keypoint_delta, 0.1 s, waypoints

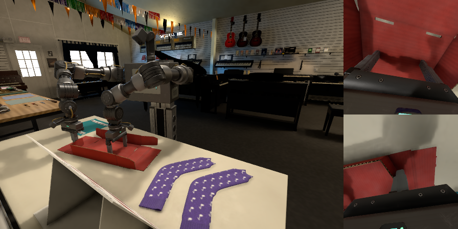R -541 409 801, 0 100 -1, -94 0 35, 0. L -296 440 768, 0 100 0, -35 0 -94, 108. Base. Camera 1254, -1 30 95, 100 2 0

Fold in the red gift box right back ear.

R536502483505501499497501502 L502511499499499505496499497 B500500501
